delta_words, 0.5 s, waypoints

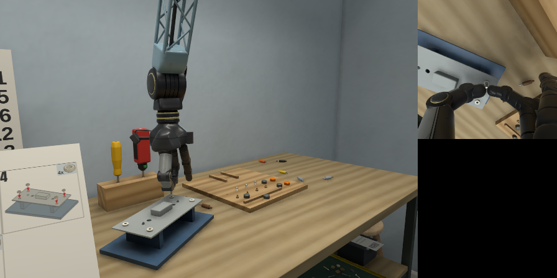R -107 264 780, 1 100 -5, 10 5 99, 1, tips 0 -15 159, 30 111 167, 0 10 160, -30 111 168. Camera 349, 0 17 99, 100 2 0

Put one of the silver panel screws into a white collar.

R right 2 down 4 tipaway 0 close 1t500502498i500501499m500496498r500500499
